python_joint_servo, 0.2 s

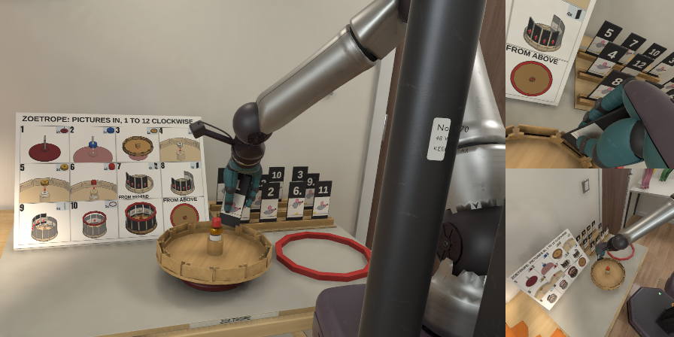R joints -10 35 35 103 -79 37 105, 521 294 123, 2 13 -99, 100 -8 1, 0, tips 15 39 124, 21 55 125, 4 53 125, -12 50 122, -27 51 109. Torso joints 667. Base. Camera -407 314 460, 96 -7 -26, -5 -100 8
arm.servo_j([-0.172, 0.603, 0.618, 1.806, -1.383, 0.647, 1.833])
arm.gripper.move(0.000)
arm.move_thumb(0.015, 0.039, 0.124)
arm.move_index(0.021, 0.055, 0.125)
arm.move_middle(0.004, 0.053, 0.125)
arm.move_ring(-0.012, 0.050, 0.122)
arm.move_little(-0.027, 0.051, 0.109)
torso.move(0.667)
base.move(0.000, 0.000, 0.000)

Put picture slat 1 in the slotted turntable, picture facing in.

arm.servo_j([-0.205, 0.622, 0.612, 1.783, -1.368, 0.710, 1.809])
arm.move_thumb(0.016, 0.045, 0.122)
arm.move_index(0.020, 0.050, 0.124)
arm.move_middle(0.004, 0.052, 0.124)
arm.move_ring(-0.012, 0.049, 0.122)
